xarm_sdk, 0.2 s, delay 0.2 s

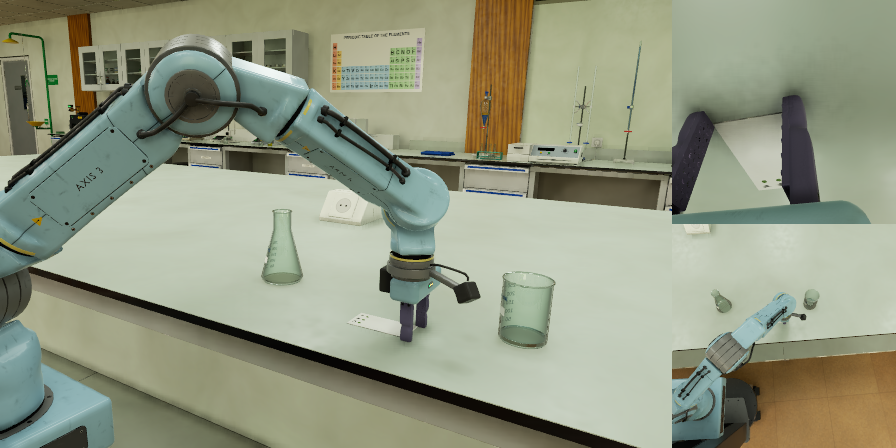R 441 -452 13, 0 -1 -100, -100 -3 0, 49. Camera -197 -723 322, 83 52 -21, 54 -84 2
arm.set_servo_cartesian([441.3, -451.5, 12.6, -180.0, -0.4, -88.3])
arm.set_gripper_position(581)

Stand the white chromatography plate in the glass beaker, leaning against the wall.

arm.set_servo_cartesian([453.1, -470.4, 74.6, -180.3, -9.8, -85.9])
arm.set_gripper_position(524)
